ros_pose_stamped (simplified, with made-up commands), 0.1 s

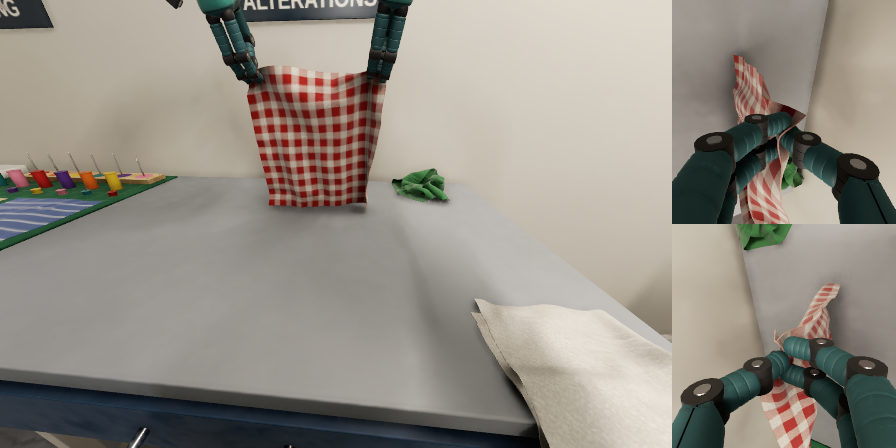R 671 -18 1041, 47 13 -87, -88 7 -47, 0, tips 0 -4 142, 12 8 145, -12 4 144. L 675 214 1040, 47 -10 -88, 88 6 47, 0, tips 0 4 145, 12 -2 146, -12 -4 148. Base. Head 6 28. Camera 193 9 992, 87 9 -48, 10 -100 0
right_pose: {position: {x: 0.6709, y: -0.0176, z: 1.0406}, orientation: {x: -0.673, y: 0.695, z: -0.121, w: 0.224}}
right_gripper: {position: 0.0000}
right_thumb: {thumb_x: 0.0000, thumb_y: -0.0045, thumb_z: 0.1422}
right_index: {index_x: 0.0115, index_y: 0.0077, index_z: 0.1446}
right_middle: {middle_x: -0.0115, middle_y: 0.0035, middle_z: 0.1440}
left_pose: {position: {x: 0.6753, y: 0.2136, z: 1.0398}, orientation: {x: 0.673, y: 0.697, z: 0.131, w: 0.211}}
left_gripper: {position: 0.0000}
left_thumb: {thumb_x: 0.0000, thumb_y: 0.0041, thumb_z: 0.1453}
left_index: {index_x: 0.0115, index_y: -0.0023, index_z: 0.1464}
left_middle: {middle_x: -0.0115, middle_y: -0.0042, middle_z: 0.1477}
base: {forward: 0.0000, left: 0.0000, turn_left: 0.000}
head: {pan: 0.099, tilt: 0.497}

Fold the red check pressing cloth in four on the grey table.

right_pose: {position: {x: 0.6502, y: -0.0198, z: 1.0200}, orientation: {x: -0.672, y: 0.695, z: -0.121, w: 0.224}}
right_thumb: {thumb_x: 0.0000, thumb_y: 0.0143, thumb_z: 0.1304}
right_index: {index_x: 0.0115, index_y: -0.0089, index_z: 0.1373}
right_middle: {middle_x: -0.0115, middle_y: -0.0088, middle_z: 0.1368}
left_pose: {position: {x: 0.6531, y: 0.2156, z: 1.0185}, orientation: {x: 0.671, y: 0.697, z: 0.125, w: 0.219}}
left_thumb: {thumb_x: 0.0000, thumb_y: -0.0230, thumb_z: 0.1275}
left_index: {index_x: 0.0115, index_y: 0.0191, index_z: 0.1337}
left_middle: {middle_x: -0.0115, middle_y: 0.0198, middle_z: 0.1341}
base: {forward: -0.0002, left: 0.0000, turn_left: 0.000}
head: {pan: 0.098, tilt: 0.495}
